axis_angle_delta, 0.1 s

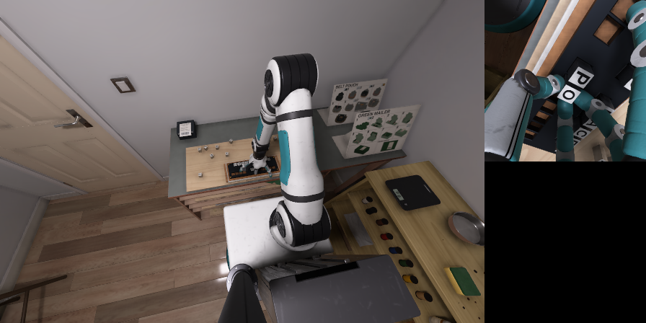R 437 10 877, 0 0 -100, 93 -36 0, 13, tips 0 -15 146, 90 -29 145, 9 14 147, -8 10 145, -89 -29 145. Base. Head -10 60. Camera 8 175 1747, 49 -9 -87, -17 -98 0

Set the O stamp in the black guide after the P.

position: 0.1 0.1 -0.2; gripper: 1.3; thumb: 0.0 -0.1 0.0; index: 0.0 0.0 0.0; middle: 0.0 0.1 0.0; ring: 0.0 0.1 0.0; little: -0.1 0.0 0.0
head: -0.1 0.0
